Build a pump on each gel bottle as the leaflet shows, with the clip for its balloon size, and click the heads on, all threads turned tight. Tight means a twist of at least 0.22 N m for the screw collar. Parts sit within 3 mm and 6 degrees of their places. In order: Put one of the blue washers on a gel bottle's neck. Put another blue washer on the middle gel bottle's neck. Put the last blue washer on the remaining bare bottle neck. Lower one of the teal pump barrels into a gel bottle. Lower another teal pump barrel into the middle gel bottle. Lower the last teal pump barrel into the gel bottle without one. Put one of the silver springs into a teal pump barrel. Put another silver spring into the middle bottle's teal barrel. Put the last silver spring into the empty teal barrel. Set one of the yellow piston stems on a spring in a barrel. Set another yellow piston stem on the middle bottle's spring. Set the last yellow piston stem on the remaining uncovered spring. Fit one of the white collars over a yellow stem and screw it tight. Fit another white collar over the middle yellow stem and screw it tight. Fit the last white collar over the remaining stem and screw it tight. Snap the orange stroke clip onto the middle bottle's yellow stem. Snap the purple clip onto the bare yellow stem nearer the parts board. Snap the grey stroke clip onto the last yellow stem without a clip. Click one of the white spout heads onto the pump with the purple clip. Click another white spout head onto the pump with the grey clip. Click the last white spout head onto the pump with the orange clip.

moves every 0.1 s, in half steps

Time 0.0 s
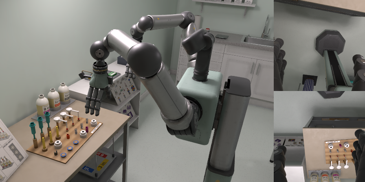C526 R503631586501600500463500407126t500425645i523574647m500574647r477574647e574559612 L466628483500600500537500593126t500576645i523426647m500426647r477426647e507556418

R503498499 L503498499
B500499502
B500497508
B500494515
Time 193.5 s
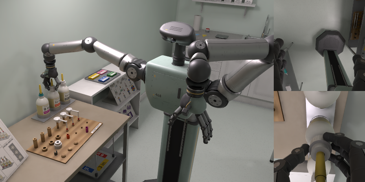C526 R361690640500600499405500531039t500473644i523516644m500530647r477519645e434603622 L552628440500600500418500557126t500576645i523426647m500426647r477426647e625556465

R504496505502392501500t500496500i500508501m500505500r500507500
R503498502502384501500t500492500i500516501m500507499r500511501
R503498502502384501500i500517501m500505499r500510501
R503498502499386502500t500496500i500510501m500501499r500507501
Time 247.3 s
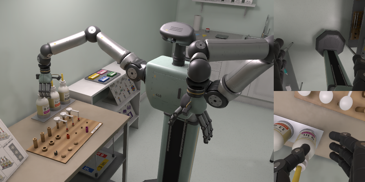C526 R367683600499600497504497400036t500473645i523527646m500527647r477527647e439586617 L552628440500600500418500557126t500576645i523426647m500426647r477426647e625556465

R562536418500466500500t500504500i500496500m500495500r500495500e505492503
R562540418500466500500r500496500
R561540420498466499500i500496500r500497500
R560542422498466499500t500506498m500497499r500497499
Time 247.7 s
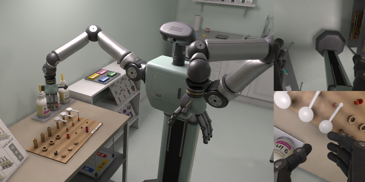C526 R380693581500600497530497405028t500476645i523523646m500522646r477522646e440585617 L552628439500600500418500557126t500576645i523426647m500426647r477426647e624556465

R562544423500466500500t500513496i500494499m500494498r500493498
R566546423500466500500t500499500i500501500m500501500r500501500
R568544428498468499500t500496502i500500501m500501501r500502501
R571548435498470499500i500501501e479520476
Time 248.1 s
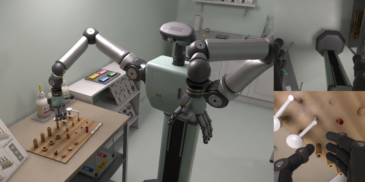C526 R394703564502600498553497415023t500480644i523522646m500521646r477521646e436589614 L552628440500600500418500557126t500576645i523426647m500426647r477426647e625556465

R564552447499472502500
R556552461499478502500
R538544474498488499500
R518530490498496499500
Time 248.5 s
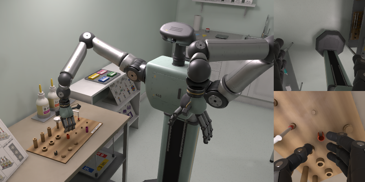C526 R405714556502600498566497425026t500477645i523522647m500521647r477521647e431595609 L552628439500600500418500557126t500576645i523426647m500426647r477426647e624556465

R506514497
hold
hold
hold
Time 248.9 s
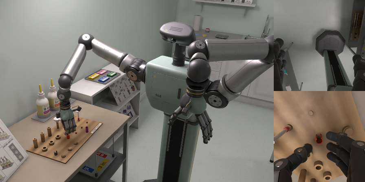C526 R406717555502600497566496425026t500477645i523521647m500521647r477521647e430596609 L552628440500600500418500557126t500576645i523426647m500426647r477426647e625556465

R503508502
R502520504
R502524504
R502522501500502500500t500502500i500498500m500498500r500498500
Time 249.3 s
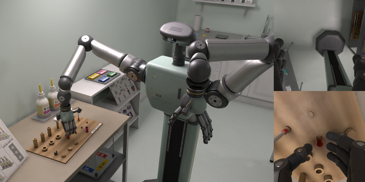C526 R406720555502600497566496425026t500477645i523521647m500521647r477521647e429599609 L552628440500600500418500557126t500576645i523426647m500426647r477426647e625556465

R502520501t500505500i500495500m500495500r500495500
R503516499t500505500i500495500m500495500
R503508502t500505500i500495500m500495500r500495500
R503500502t500505500i500495500m500495500r500495500
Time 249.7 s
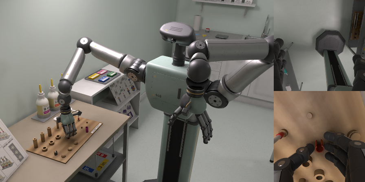C526 R406724555503600497566496425017t500482645i523517647m500516647r477517647e428601608 L552628440500600500418500557126t500576645i523426647m500426647r477426647e625556465

Rt500502500i500499500m500499500r500499500
Rt500504498i500498499m500498499r500499499
R502498501t500504498
Ri500498500m500496499r500499500
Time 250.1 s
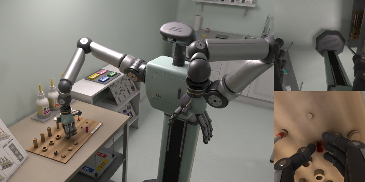C526 R406724555502600497566496425014t500485644i523514646m500516647r477514646e428601608 L552628440500600500418500557126t500576645i523426647m500426647r477426647e625556465

Rt500502500i500499500r500499500
hold
R502490501
R502478501t500503499
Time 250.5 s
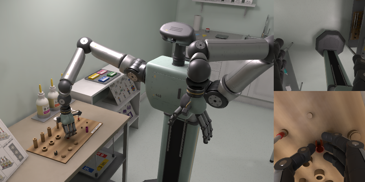C526 R406724555502600497566496425013t500484645i523513646m500516647r477514646e428601608 L552628440500600500418500557126t500576645i523426647m500426647r477426647e625556465

R493460508502504501500
R476440521502510501500i500499500r500499500e518464513
R461428535500518500500e524458519
R450428550500526500500e528460523
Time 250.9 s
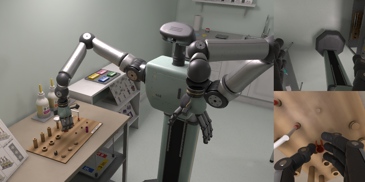C526 R401712559502600498560497420013t500485645i523512646m500516647r477513646e432594611 L552628440500600500418500557126t500576645i523426647m500426647r477426647e625556465

R446432561500530500500t500503499m500495499e528466523
R444434567500532500500t500504499e527468521
R449438572500534500500m500495498
R453440577500536500500r500499500
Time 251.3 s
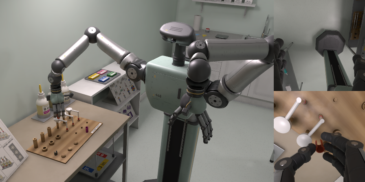C526 R388698573501600497538497408013t500485645i523512646m500516647r477513646e439587617 L552628440500600500418500557126t500576645i523426647m500426647r477426647e624556465

R458442580500536500500
R462446580503534499500
R463446583503534499500
R464444585500536500500
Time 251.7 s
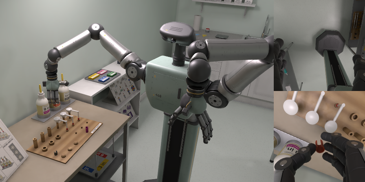C526 R380687589501600497516497401013t500485645i523512646m500516647r477512646e444583620 L552628440500600500418500557126t500576645i523426647m500426647r477426647e625556465

R469446584500536500500
R472446588502536501500
R473446589502536501500
R472444590500536500500
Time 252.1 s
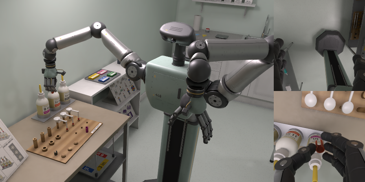C526 R371674610499600497484497401013t500485645i523512646m500516647r477512646e446581622 L552628440500600500418500557126t500576645i523426647m500426647r477426647e625556465

R473446589500534500500
R473448589500532500500
R474450587501528498500
R474458580503524499500
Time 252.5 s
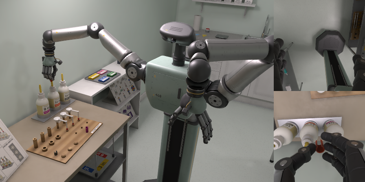C526 R365663630499600496461496408013t500485645i523512646m500516647r477512646e442582617 L552628440500600500418500557126t500576645i523426647m500426647r477426647e624556465

R480472562502516501500
R487490541
R495500525
hold
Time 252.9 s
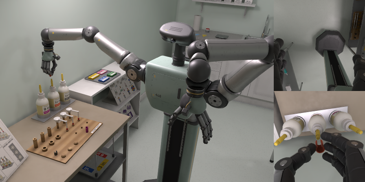C526 R361660640499600497454497411013t500485645i523512646m500516647r477512646e437586613 L552628440500600500418500557126t500576645i523426647m500426647r477426647e625556465

hold
R503498499
hold
hold
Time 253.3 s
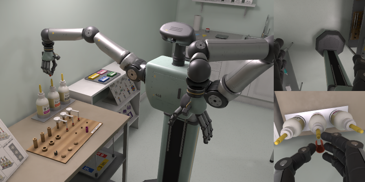C526 R361660640499600497454497411013t500485645i523512646m500516647r477512646e437586612 L552628440500600500418500557126t500576645i523426647m500426647r477426647e625556465

hold
R506506501497504505500
R508514502493508508500
R508518502495510504500
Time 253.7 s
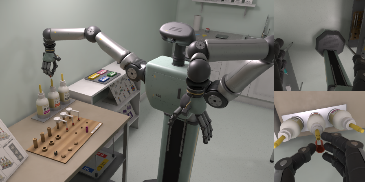C526 R361662640495600495451493413013t500485645i523512646m500516647r477512646e439586617 L552628440500600500418500557126t500576645i523426647m500426647r477426647e625556465

R506520501497510501500
R504520498
R504520498
R504518500
